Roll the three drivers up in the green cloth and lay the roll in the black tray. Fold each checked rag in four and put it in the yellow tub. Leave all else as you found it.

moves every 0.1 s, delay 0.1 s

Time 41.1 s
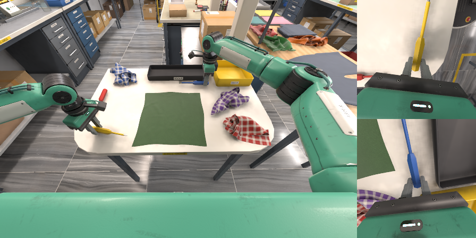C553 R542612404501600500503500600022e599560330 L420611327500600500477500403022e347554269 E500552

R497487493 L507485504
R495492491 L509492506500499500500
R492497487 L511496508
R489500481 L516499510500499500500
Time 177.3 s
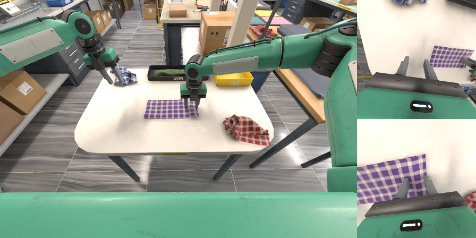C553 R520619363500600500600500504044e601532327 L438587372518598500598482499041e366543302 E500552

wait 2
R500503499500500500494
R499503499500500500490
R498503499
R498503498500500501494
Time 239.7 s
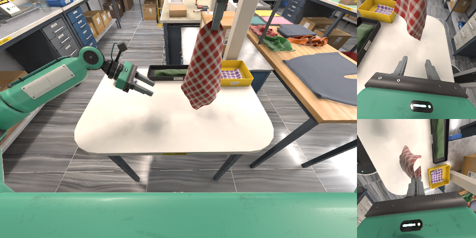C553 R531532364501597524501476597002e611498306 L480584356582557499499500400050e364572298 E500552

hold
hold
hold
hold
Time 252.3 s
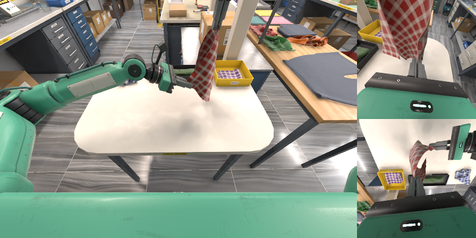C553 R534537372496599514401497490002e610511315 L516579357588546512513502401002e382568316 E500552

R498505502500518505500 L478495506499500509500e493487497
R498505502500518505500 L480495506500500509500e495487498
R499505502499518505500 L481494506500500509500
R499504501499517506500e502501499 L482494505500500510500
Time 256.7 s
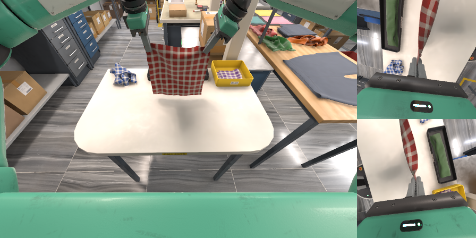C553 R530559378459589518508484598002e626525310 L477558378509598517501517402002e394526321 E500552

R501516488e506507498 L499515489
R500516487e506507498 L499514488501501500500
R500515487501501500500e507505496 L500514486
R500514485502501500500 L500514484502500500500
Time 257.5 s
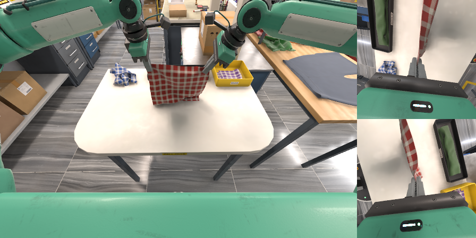C553 R530573366459588524511479597002e634528305 L477571367509597523501523403002e386531317 E500552

R500518478503501500500 L500518478503500500500
R500519476503502500500 L500519476503500500500
R500519475 L500519475503500500500
R499520474502501500500 L500519474503500500500
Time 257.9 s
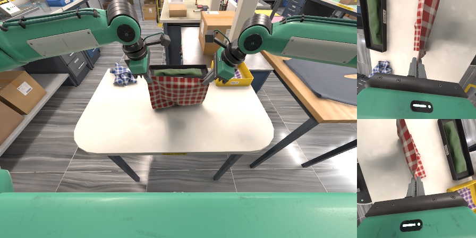C553 R530581357460587528513475596002e638531302 L477579358508596527501527404002e382534315 E500552

R500520474502501500500e506504495 L500519474
R500517475502501500500 L500517475501500500500
R500515477 L500515477501500500500
R500514478 L500514478
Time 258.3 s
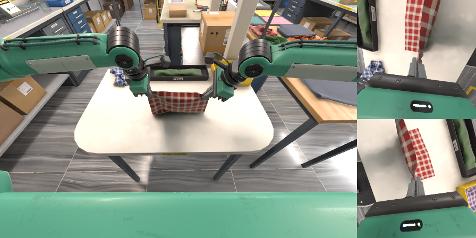C553 R530590347460586531514472595002e640534299 L477588347508595530502530405002e380538314 E500552

R500513478 L500513478
R500512477 L500512478
R500511477 L500511477e498502499
R500511479 L500511478
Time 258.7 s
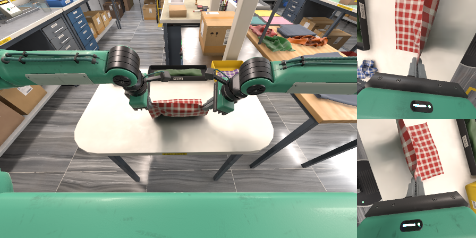C553 R530595337460586531514472595002e642536298 L477594338508595530502530405002e379540314 E500552

R500510480e501503499 L501510480
R499508482 L501509482
R499507485 L500507485
R500505489 L500505489
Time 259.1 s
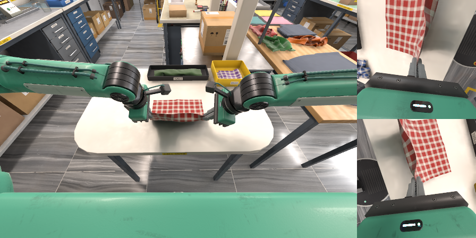C553 R530599330460586531514472595002e643538298 L477598330508595531502531405002e379541314 E500552

R500503492 L500503492
hold
hold
hold
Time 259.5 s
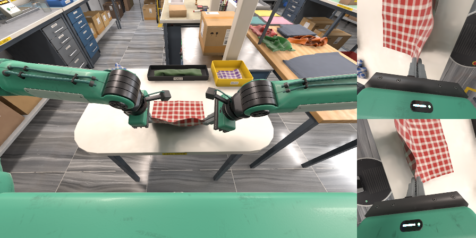C553 R530601327460586531514472595002e643538298 L477599328508595530502530405002e379541314 E500552

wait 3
R499499500
hold
L500499499501500499500
hold
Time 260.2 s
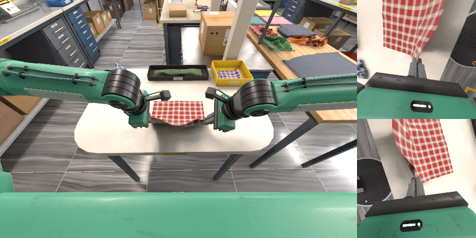C553 R530601327460586531514472595002e643538298 L477599328509595531502531405002e379541314 E500552

hold
hold
R500498501499499500500 L499498501498500500500
R501496503497498501500 L499497503496500500500
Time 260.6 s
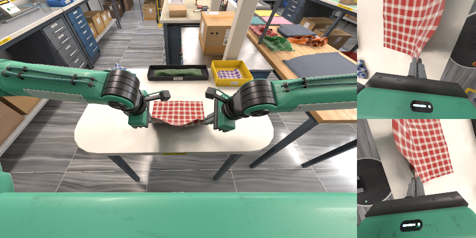C553 R530601328460586530513473595002e643538298 L477599328509595530502530405002e379541314 E500552

R501494507494497502500 L499495507494501500500
R502493510492496503500 L499493511491501500500
R502492513490495504500 L499492514489501500500
R501491515489494505500 L499493516487501500500
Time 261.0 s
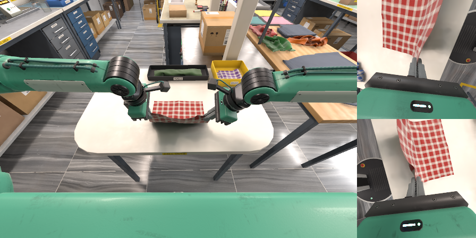C553 R531598333454587515507487599002e644538296 L476596334509598515500515401002e378541314 E500552

R500492516488494505500 L499495516487501500500
R500495516488494504500 L499497517487501500500
R500498518488493502500e489505514 L499499518486501500500
R500500520487492501500e484504519 L499501520485501500500
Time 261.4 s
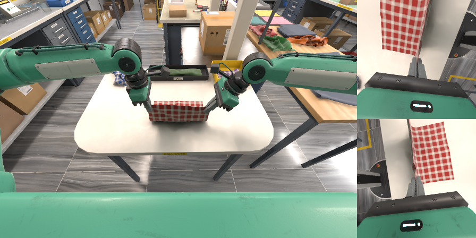C553 R531596340449586497499503600002e642541299 L476595340509600497499497400002e381543316 E500552

R499502522486492500500 L499503522484502500500
R499504524486492500500 L499505524484502501500
R500506524487492500500 L499506523485501500500
R501507522488492500500 L499507521486501500500e520508513
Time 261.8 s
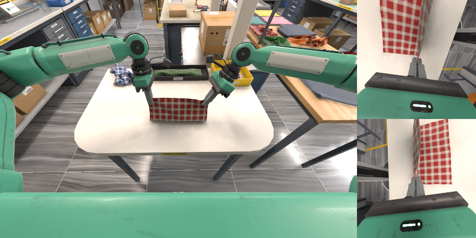C553 R531598350450582473487523596002e633544309 L476597350509596473497473404002e389547321 E500552

R500508519489493500500 L499509519487501500500e523508514
R499510517490494500500 L500511518488501501500
R499514516491495500500 L500515516490501500500
R500515516492495500500 L499516515491501500500
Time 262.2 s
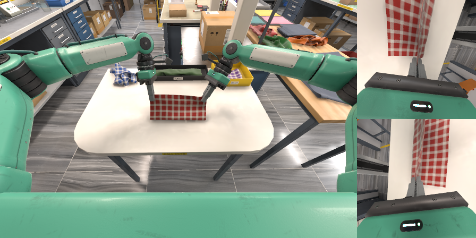C553 R531603358453577456478538590002e624550317 L476602359508589456495456410002e397550326 E500552

R500516513493496499500e476511516 L499516513492501500500
R500514511494496499500e478508514 L500513511493501500500
R500512509495497500500 L500512508494500500500
R500510507496497500500 L499510506495500500500
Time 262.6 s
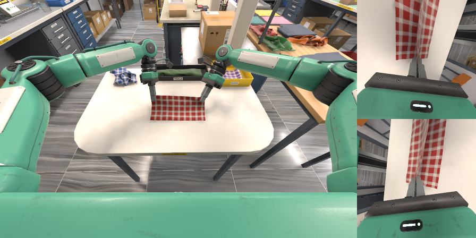C553 R531609363456572446473546584002e615554322 L476608364507584446494446416002e404555329 E500552

R499509506496497500500 L500509506495501500500
R500509505496498500500 L499509505496501501500
R500508504497498500500 L500508504496500501500
R500507503498498500500 L500506503497500500500
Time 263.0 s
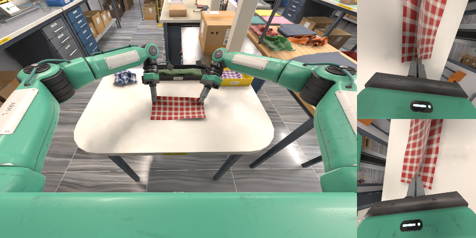C553 R531613366458569441470551581002e610557325 L476612367507580440494441420002e409559331 E500552

R499504502498499499500 L500505502498500500500
R500502501 L499503501
R500501500 L499501500499500500500
R500500499500499500500
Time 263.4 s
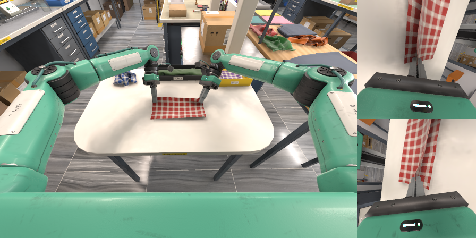C553 R531615367459568439470553579002e608559326 L476614368507579439494439421002e411560331 E500552

hold
hold
hold
R500499499500500500510 L500499499500500500510
R500499499500500500506 L500499499500500500506
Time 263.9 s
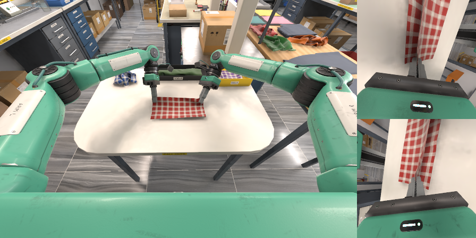C553 R531615367459568439469553579002e608559326 L476614368507578438494439421002e411560331 E500552

hold
hold
R500499499500500500497
hold
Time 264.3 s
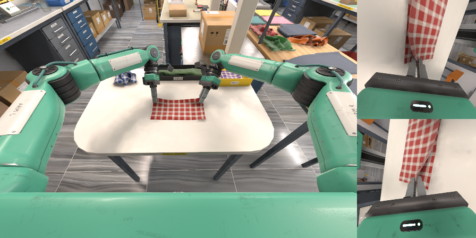C553 R531615367459568439469553579002e608559326 L476614368507578438494439421006e411560331 E500552

R500499499500500500506
hold
hold
R500499499500500500497
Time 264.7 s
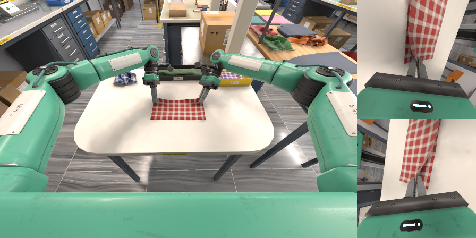C553 R531615367459568439469553579006e608559326 L476614368507578438494439421006e411560331 E500552

hold
R499499499500500500506
hold
hold
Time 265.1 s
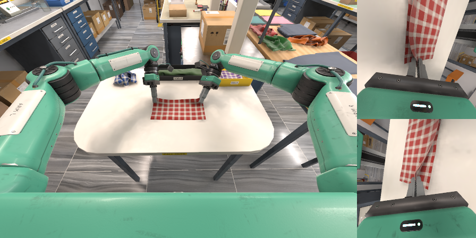C553 R531615367459568439469553579006e607559326 L476614368507578438494439421006e411560331 E500552

R500499499500500500497
hold
R500499498500500500505
hold
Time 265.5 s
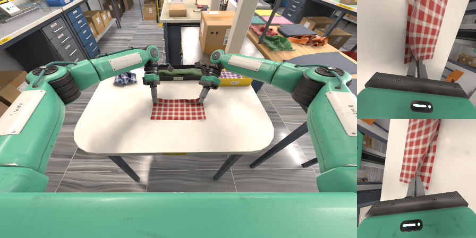C553 R531615367459568438469553579002e607559326 L476614368507578438494439421006e411560331 E500552

hold
hold
hold
hold
R500499499
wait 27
R500499499500500500506 L500498499500500500505
hold
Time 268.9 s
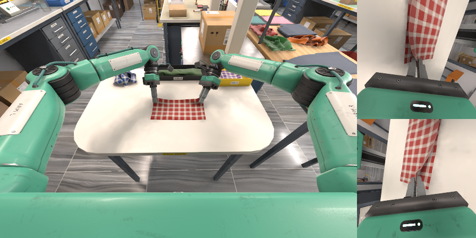C553 R531615367459567438469553579007e607559326 L476614368507578438494438421006e411560331 E500552

R500499499501500500505 L500498499500500500505
R500498500
hold
R501498500 L499498500
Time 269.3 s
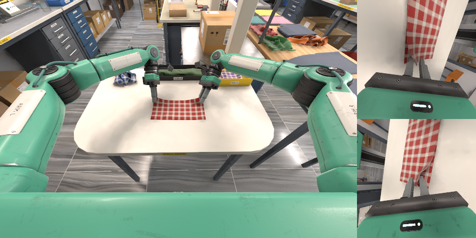C553 R531615367459568439469553579016e608559326 L476614368507578438494438421016e411560331 E500552

R501497501 L499497502
R502496503 L500495503
R503495505 L500494504
R504494506 L499493505
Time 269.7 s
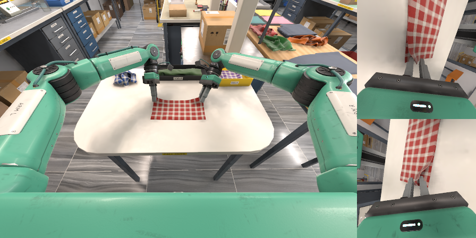C553 R532614368459568439469553579016e607558326 L476612369507578438494438421016e412559332 E500552

R504493507e491496505 L499493505
R504492507 L499492506e511494504
R505492507 L499491507
R505492507 L500490506
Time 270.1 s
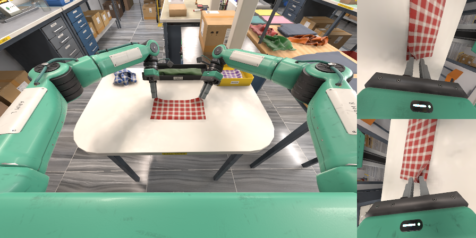C553 R534611372459568439469553579016e605556327 L476610372507578438494438422016e415557332 E500552

R504493506500500500503 L500492505500500500503e510495503
R502492504 L499491505e510492503
R502492502 L498491505
R502491500500501500500 L498490503501499500500
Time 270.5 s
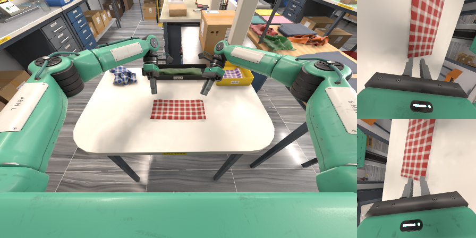C553 R535608374459568439469553579019e604555327 L476606375507578438494438422019e417553333 E500552

R501493498500502498503 L497492502502498501504
R501493498500504496500 L496491502503497502500
R501492498501506495500 L494490502504495503503
R501492497501508494500 L492490502505493504500
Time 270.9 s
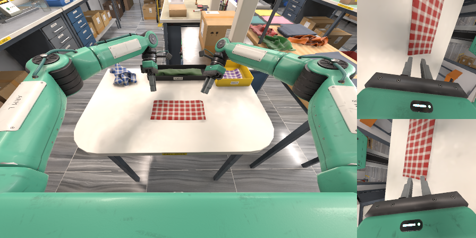C553 R536605374459569441474554580022e606553326 L475603377507580441498441420026e415551333 E500552

R501492497501510492504 L492489503506492504500
R501492496501511490500 L490490503507490505500
R501492496501512489500 L489490503508489506505
R501492496501513489500 L488490503508488506500
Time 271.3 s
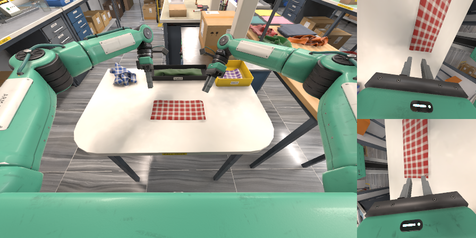C553 R536602373460575448494554584026e611547324 L471599378509586450513449415031e408547330 E500552

R501493496501514488504e505484496 L488490503509488506500
R502493496501515488500e504481496 L486490503509487507500
R501493495501515488500 L486490503510487507505e485486492
R501494495501514488500 L486492503510487507500e486487492
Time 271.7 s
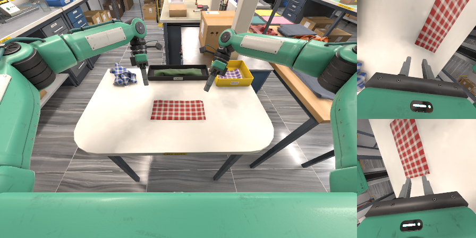C553 R537600372464583457521552583030e614539322 L465595380508593463534463414036e401541327 E500552

R502495495501514487504 L485492503509487507500e488486492
R502496495501514488500 L485493503509487507500e489490493
R502496495501513489500 L485495504509488506505e490493494
R502497495501512490500 L486496504508488505500e491493494
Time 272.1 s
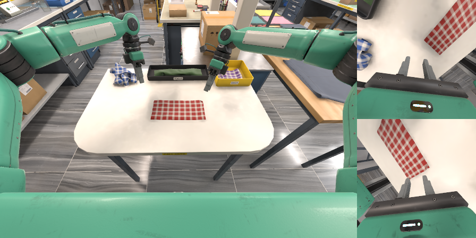C553 R538598371471589465547545576034e615532320 L459592382504597478553479418041e394536323 E500552

R501499495501511491500 L486497504508489505500
R500499495502511493500 L486498504508489503500
R500500494502512494504 L486499504508489500503
R499500495502512495500 L485499505508489498500
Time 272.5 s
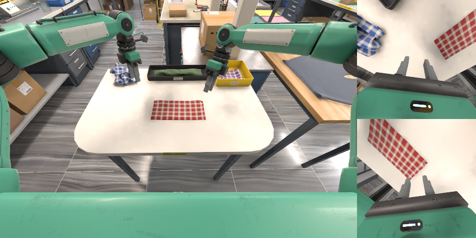C553 R538598369477593473566535566038e616528318 L452592385502600491569492428044e389534319 E500552

R498502494502512496500 L484499506508488497500
R498503494503513495500 L483499507509488497500
R498502494503513495500 L482499508510488498503
R497502493503513495500 L482499508510487498500
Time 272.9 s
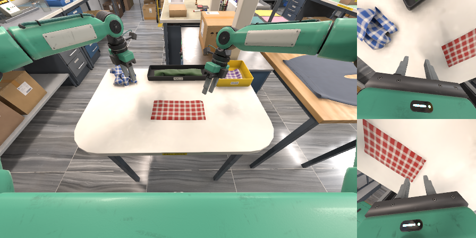C553 R537599367479596479578529555038e617524316 L446592388506600503579497439047e381535314 E500552

R498503493503513495503 L481499508509487497500e486502489
R497504493502513495500 L480499509509487497500e486501488
R497505493502513495500 L479499509509487497504e486503488
R497504494503512496500 L480499508509487498500e488502489
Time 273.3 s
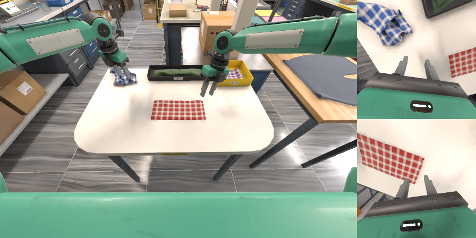C553 R536601365483598487590521539041e616520316 L438592392508598518590501455051e374536308 E500552

R497504493503512496500e492489500 L480499508509488498500
R497504493502512496500 L481498509509488498500
R497504493502511496503 L481499508509489498503
R498504493502510496500 L482499508508489498500
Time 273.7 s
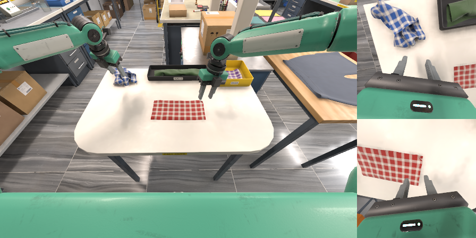C553 R535603362488599493596514523041e613516315 L429592397506595532596503473054e369537303 E500552

R498503494502510496500 L483499507507490498500
R498504494502509496500 L485498507507491498500
R498504495502508497500 L485499506507491498503
R498502495502507497500 L487498505506492499500
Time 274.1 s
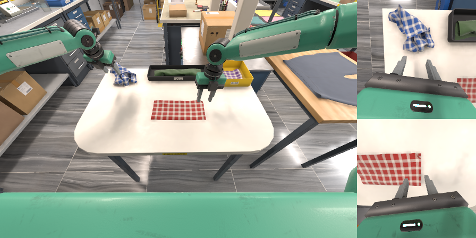C553 R534605360493600497599507510044e610512315 L422592400504590543599502487057e365539300 E500552

R498502495501507498503 L489498504505493499500
R499502496501505498500e497503503 L491498504504495499500
R500502497501504499500e498504503 L493499503503496499503
R500501498 L496499501502497500500
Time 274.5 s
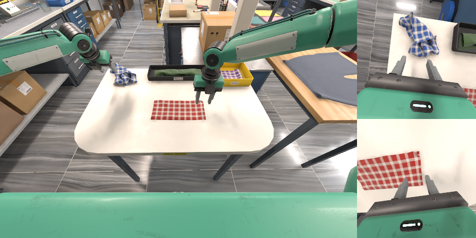C553 R533606359496600500600504501047e609512316 L417592403501587549600500497060e364539298 E500552

R500500498500501500500 L499498500
hold
hold
L501499499
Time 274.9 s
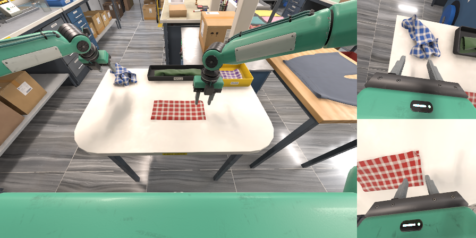C553 R533607358496600500600504499047e609512316 L416592403500587550600500499060e364540298 E500552

hold
hold
R502499499
hold
L502498498
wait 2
